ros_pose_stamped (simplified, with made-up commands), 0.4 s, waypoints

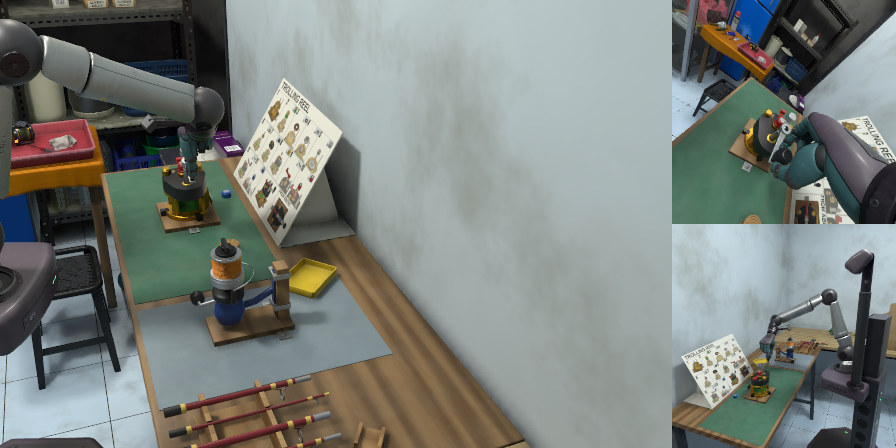R 402 319 181, -5 17 -98, -29 94 18, 11, tips 15 28 124, 15 63 126, 6 45 63, -10 43 56, -22 42 51. Base. Camera 639 -1053 794, 5 88 -48, 100 -5 3
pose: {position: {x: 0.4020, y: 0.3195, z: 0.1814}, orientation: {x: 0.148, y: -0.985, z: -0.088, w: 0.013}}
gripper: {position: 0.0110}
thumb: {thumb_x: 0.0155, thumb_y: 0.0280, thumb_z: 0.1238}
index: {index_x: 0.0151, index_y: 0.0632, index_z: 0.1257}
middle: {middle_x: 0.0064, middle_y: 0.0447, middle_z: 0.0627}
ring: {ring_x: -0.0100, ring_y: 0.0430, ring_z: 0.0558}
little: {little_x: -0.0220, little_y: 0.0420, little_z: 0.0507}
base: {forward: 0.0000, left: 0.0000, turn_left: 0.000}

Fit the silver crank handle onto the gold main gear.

pose: {position: {x: 0.4014, y: 0.3215, z: 0.1808}, orientation: {x: 0.148, y: -0.985, z: -0.087, w: 0.013}}
gripper: {position: 0.0000}
thumb: {thumb_x: 0.0175, thumb_y: 0.0452, thumb_z: 0.1187}
index: {index_x: 0.0173, index_y: 0.0469, index_z: 0.1200}
middle: {middle_x: 0.0064, middle_y: 0.0448, middle_z: 0.0627}
ring: {ring_x: -0.0101, ring_y: 0.0433, ring_z: 0.0557}
little: {little_x: -0.0216, little_y: 0.0420, little_z: 0.0506}
